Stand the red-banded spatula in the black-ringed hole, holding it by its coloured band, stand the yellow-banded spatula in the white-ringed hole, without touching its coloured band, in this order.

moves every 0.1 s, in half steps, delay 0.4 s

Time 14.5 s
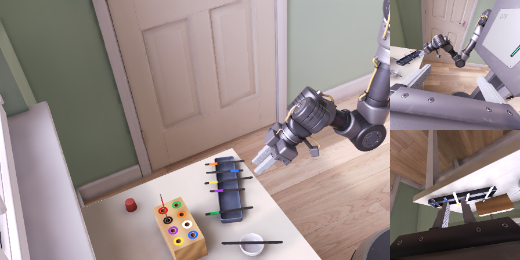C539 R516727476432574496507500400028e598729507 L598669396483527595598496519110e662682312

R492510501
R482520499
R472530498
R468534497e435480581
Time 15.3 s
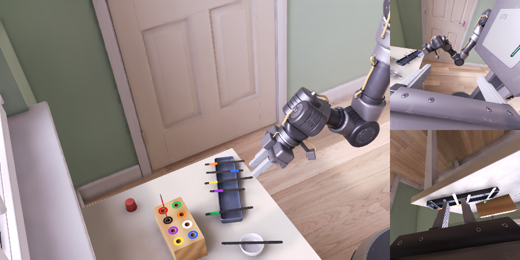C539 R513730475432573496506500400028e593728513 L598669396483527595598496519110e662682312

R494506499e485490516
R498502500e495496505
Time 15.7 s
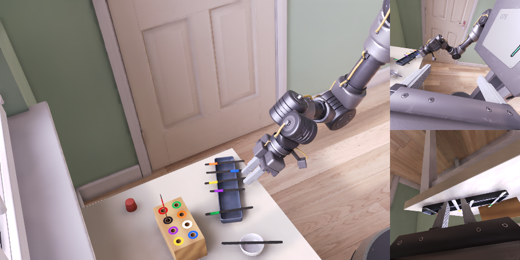C539 R507736475432573497505500400028e580723528 L597669396483527595598496519110e662682312

hold
hold
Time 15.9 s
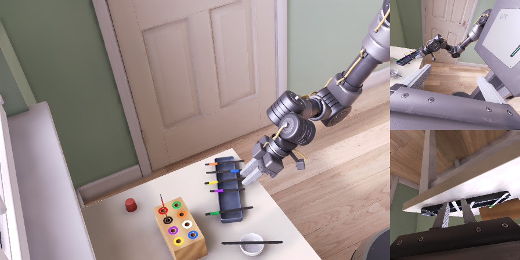C539 R506737475432573497505500400028e578721530 L597669396483527595598496519110e662682312

hold
hold
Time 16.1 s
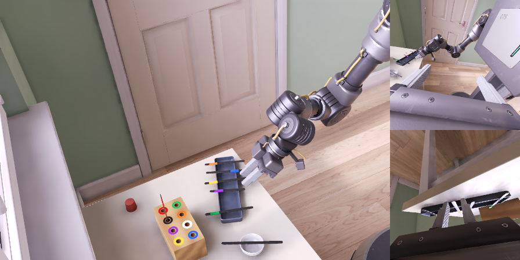C539 R506737475432573496505500400028e578721530 L598669396483527595598496519110e662682312

hold
hold
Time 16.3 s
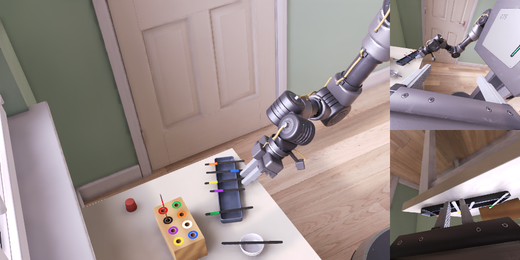C539 R506737475432573497505500400015e578721530 L598669396483527595598496519110e662682312

hold
R500488498
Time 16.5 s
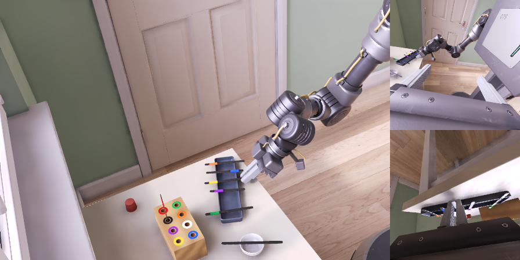C539 R506737475432573497505500400007e578721530 L598669396483527595598496519110e662682312

R498476498
R497460495498502500500
R495446493494506501500
R492434489480518499500
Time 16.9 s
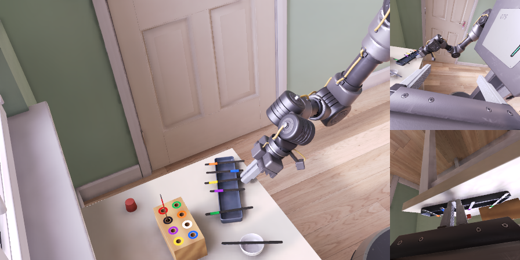C539 R506736475432573496505500400007e579722529 L597669396483527595598496519110e662682312

R486428484468530499500
R481428477454540497500
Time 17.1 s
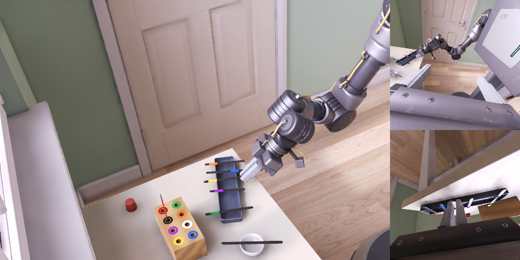C539 R506733475432574496505499400007e583725521 L597669396483527595598496519110e662682312

R476430470448546496500
R471434465442550495500
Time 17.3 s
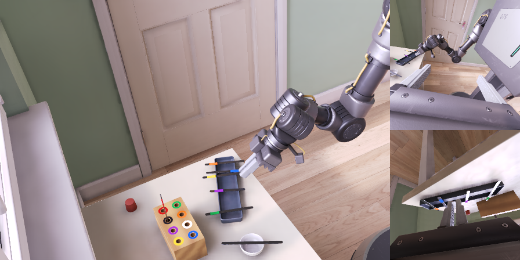C539 R505729474432574495503497400007e586726516 L598669396483527595598496519110e662682312

R467438463442550493500
R466444458443548491500
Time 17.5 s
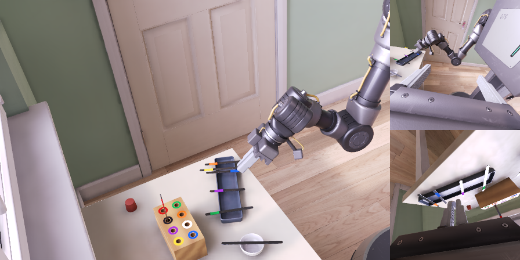C539 R504722472433574493492484402007e588726504 L598669396483527595598496519110e662682312

R465448454443548491500
R461452452443550489500
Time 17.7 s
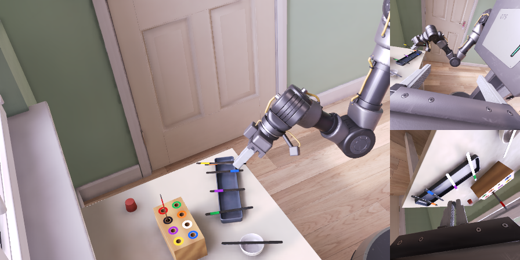C539 R502715469433574490476466409007e587724496 L598669396483527595598496519110e662682312

R459456451443548489500
R459458449443548487500
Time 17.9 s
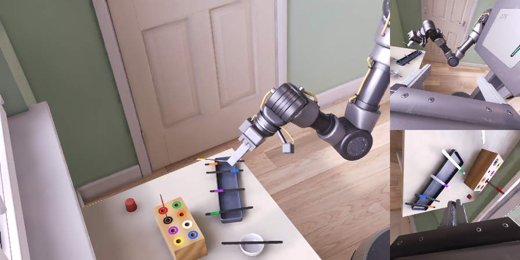C539 R498709465433573487461450423007e583722491 L598669396483527595598496519110e662682312

R459462449443548487500
R457466449444548485500
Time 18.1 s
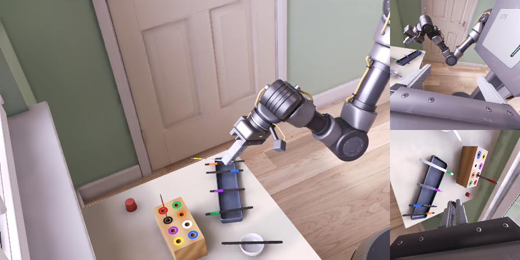C539 R494703459433573484444437447007e576717487 L598669396483527595598496519110e662682312

R457472449442548483500
R459474449442548483500
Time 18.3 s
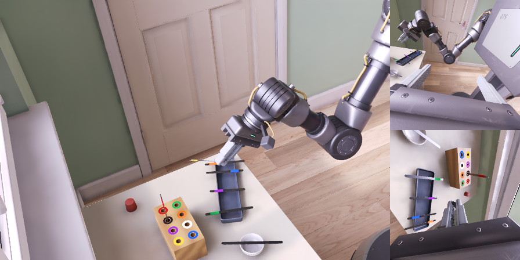C539 R491700456433572481436432463007e574716487 L597669396483527595598496519110e662682312

R459478449442548481500
R461482452442548481500
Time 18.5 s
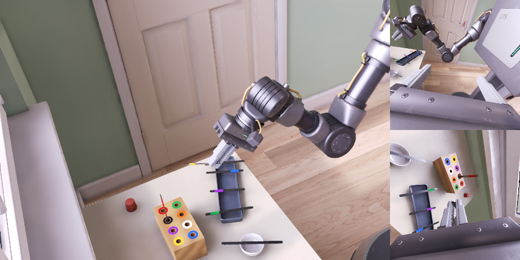C539 R487697451434572479429431488007e569712486 L598669396483527595598496519110e662682312

R463486452443548479500
R464490456443546479500
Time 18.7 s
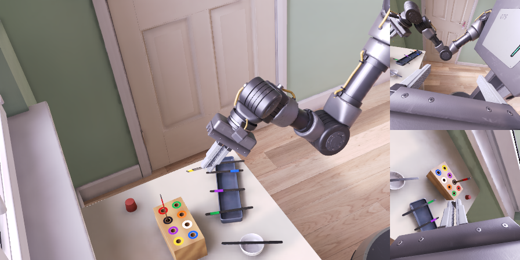C539 R482694445434571476425435513007e565709486 L597669396483527595598496519110e662682312

R468494459443546477500
R473498466450540480500
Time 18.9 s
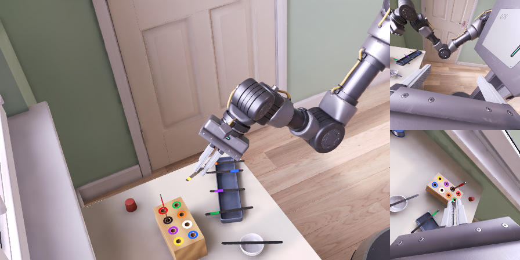C539 R478692441435571473425445537007e561706486 L598669396483527595598496519110e662682312

R478500470458534481500
R483504479470524487500
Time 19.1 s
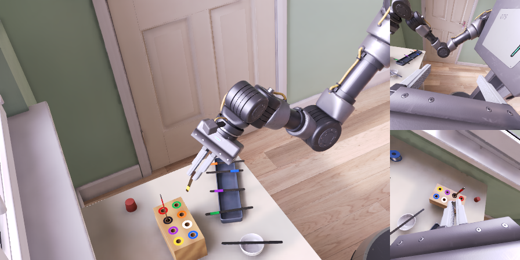C539 R475691436435570470429460558007e559704485 L598669396483527595598496519110e662682312

R487506482479518491500
R492506489489510494500
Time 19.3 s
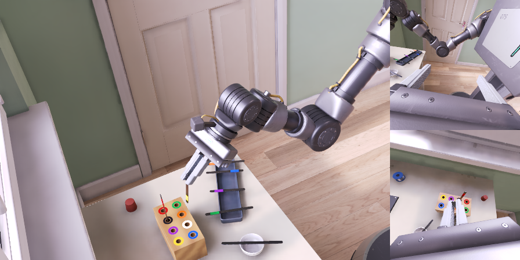C539 R471690432436569466437478575007e557702483 L597669396483527595598496519110e662682312

R495502493
R499502496498500500500
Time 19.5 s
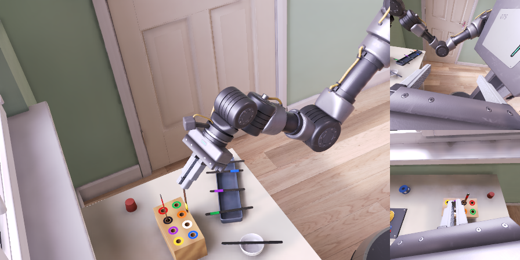C539 R469691429436568464446494584007e557700480 L598669396483527595598496519110e662682312

hold
R500500500
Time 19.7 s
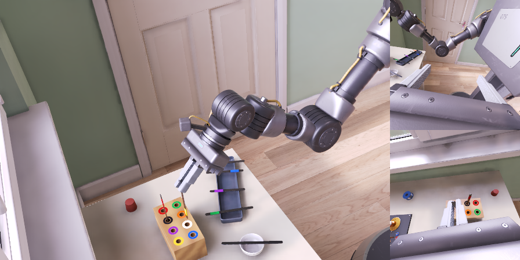C539 R468691428436568464449498586007e557700480 L598669396483527595598496519110e662682312

hold
hold
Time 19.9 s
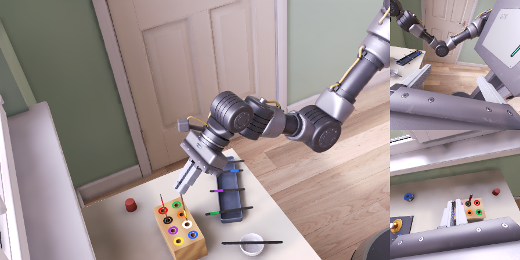C539 R468691427437568463450500587007e557699480 L597669396483527595598496519110e662682312

R500504502
R500508502
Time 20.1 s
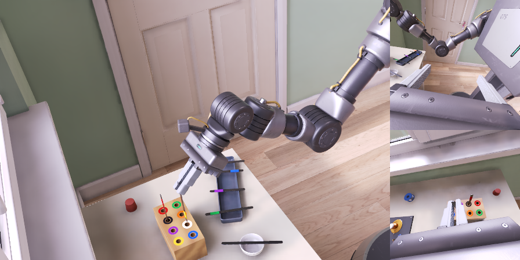C539 R468691427436568463450500586007e557699479 L598669396483527595598496519110e662682312

R500514502
R500518502
R500526502
R500532500
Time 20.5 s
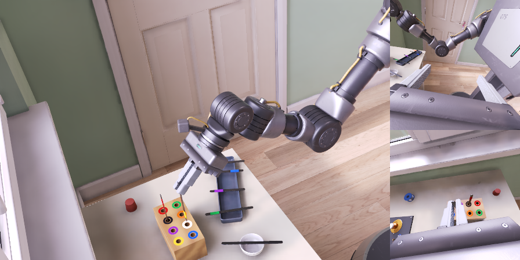C539 R468692427436568463450500586007e557699479 L598669396483527595598496519110e662682312

R500540500
R500546500
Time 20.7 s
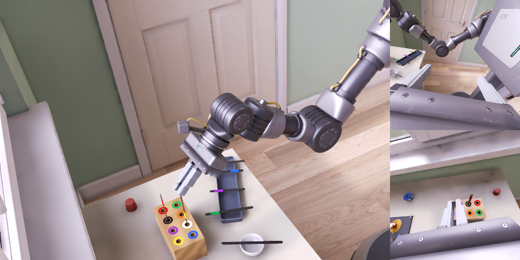C539 R467693427437568463450500586007e557700480 L598669396483527595598496519110e662682312

R502550502
R502546500
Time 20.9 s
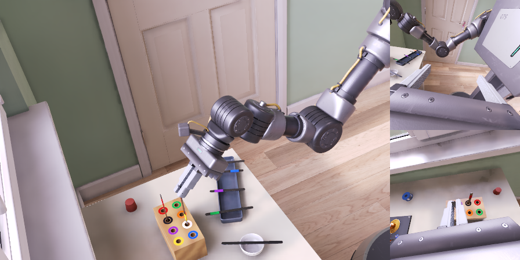C539 R467695427437568463450500586007e558701480 L598669396483527595598496519110e662682312

R500536500
R500524500
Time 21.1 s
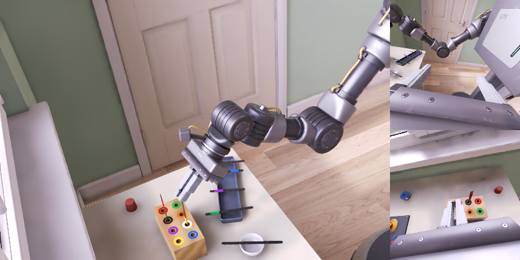C539 R467700427437568463450500586007e560703482 L598669396483527595598496519110e662682312

R500514502
hold
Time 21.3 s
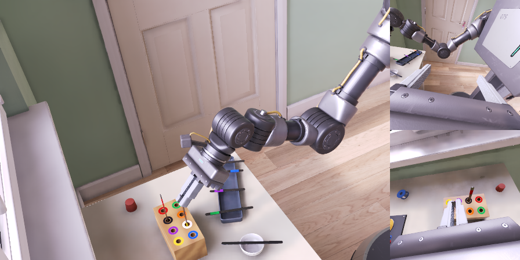C539 R467704427437568463450500586007e560704483 L598669396483527595598496519110e662682312

R500504500
hold
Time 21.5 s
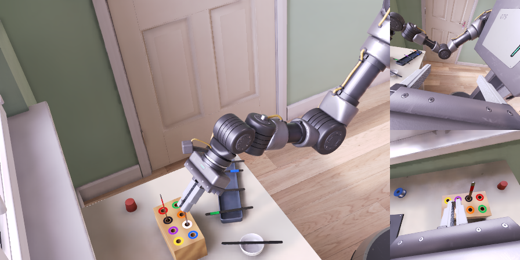C539 R468708427437568463450500586007e562706484 L598669396483527595598496519110e662682312

R500500500
hold
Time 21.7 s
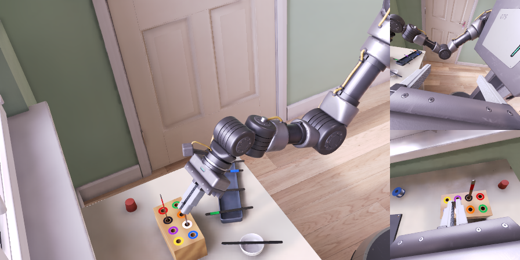C539 R468709427436568463450500586007e562706484 L597669396483527595598496519110e662682312

hold
hold
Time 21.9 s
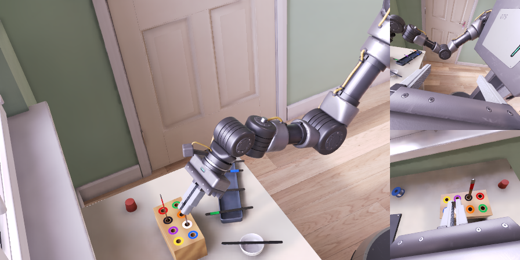C539 R468710427437568463450500586007e562706484 L598669396483527595598496519110e662682312

R500500500500500500521
hold
hold
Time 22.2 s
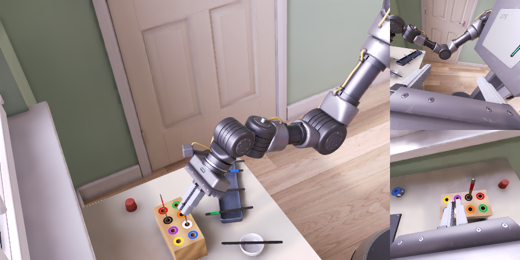C539 R467710427436568463450500586007e562706484 L598669396483527595598496519110e662682312

hold
hold
hold
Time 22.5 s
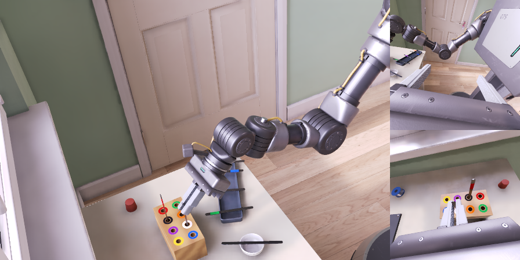C539 R467710427437568463450500586007e562706484 L598669396483527595598496519110e662682312

R502498502
R513490508
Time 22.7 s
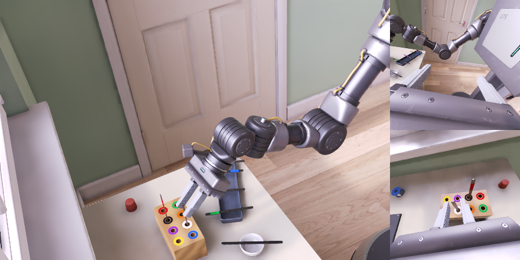C539 R467710427437568463450500586028e562706484 L598669396483527595598496519110e662682312

R526482514
R545470525
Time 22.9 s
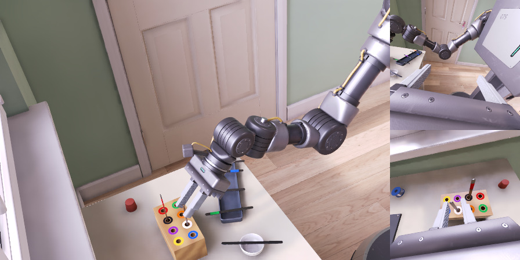C539 R467710427437568463450500586028e562706484 L598669396483527595598496519110e662682312

R556462533500500500522
R565456538
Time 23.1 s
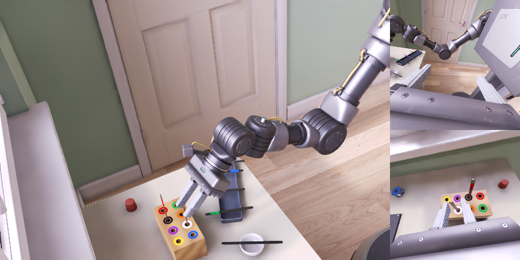C539 R468710428436568463450500586028e562706484 L597669396483527595598496519110e662682312

R565454536500500500540
R560458533
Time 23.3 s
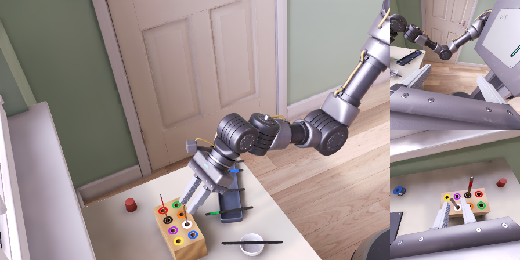C539 R471708429436568463450500586028e563708485 L597669396483527595598496519110e662682312

R550466528500500498521
R537476520
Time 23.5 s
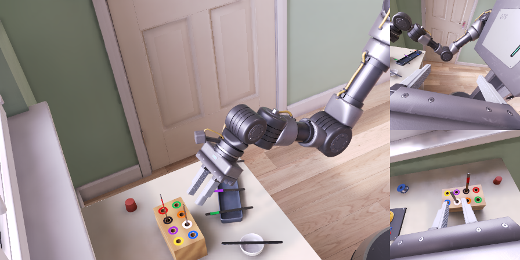C539 R477704433436568463450500586038e566710485 L598669396483527595598496519110e662682312

R524484514
R511492508
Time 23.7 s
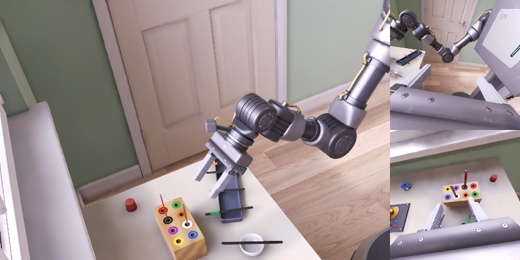C539 R484698437436567463450500586070e570713485 L598669396483527595598496519110e662682312

hold
hold
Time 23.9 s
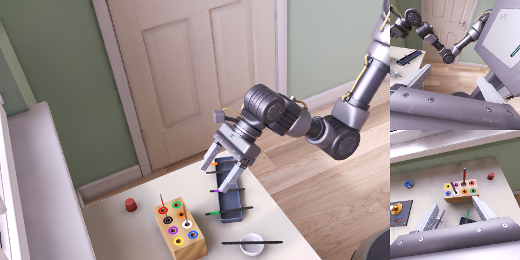C539 R488695439437568463450500586080e572713484 L598669396483527595598496519110e662682312

hold
hold
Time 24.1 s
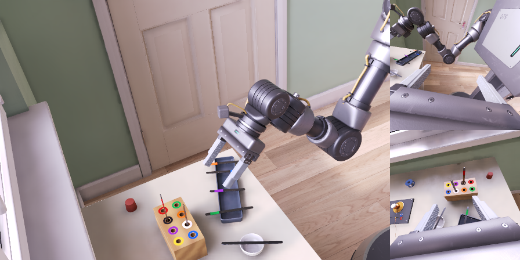C539 R490695440437568463450500586080e573714484 L598669396483527595598496519110e662682312

hold
hold
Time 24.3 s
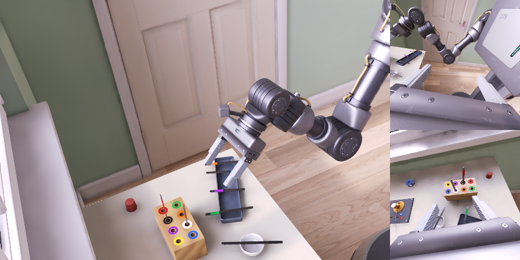C539 R490694440437568463450500586080e572714484 L598669396483527595598496519110e662682312

hold
hold
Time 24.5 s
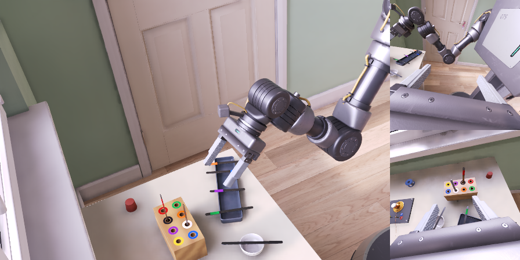C539 R490694440437568463450500586080e572714484 L598669396483527595598496519110e662682312

hold
hold
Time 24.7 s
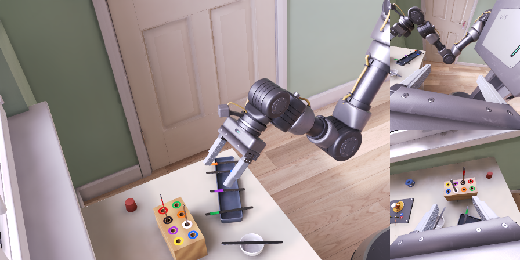C539 R490694440437568463450500586080e572714484 L598669396483527595598496519110e662682312

hold
hold
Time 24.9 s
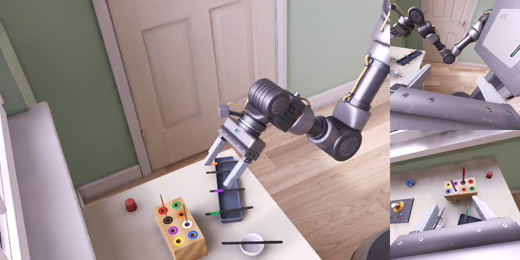C539 R490694440437568463450500586080e572714484 L598669396483527595598496519110e662682312

done
